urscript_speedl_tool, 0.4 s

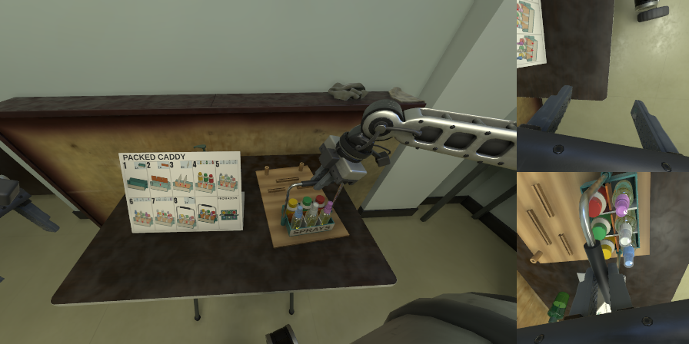R 162 333 336, -31 94 16, 15 21 -96, 14. L -392 285 130, 0 100 0, -12 0 -99, 75. Base. Head -19 41. Camera 525, 0 66 75, 100 0 0

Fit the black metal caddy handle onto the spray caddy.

speedl(in_tool([0.010, 0.010, 0.033, 0.00, 0.00, 0.00]), a=5) # right
rq_move(254) # right
speedl(in_tool([0.000, 0.000, 0.000, 0.00, 0.00, 0.00]), a=5) # left
rq_move(80) # left
set_base([0.000, 0.000, 0.000])
set_head([0.00, 0.00])
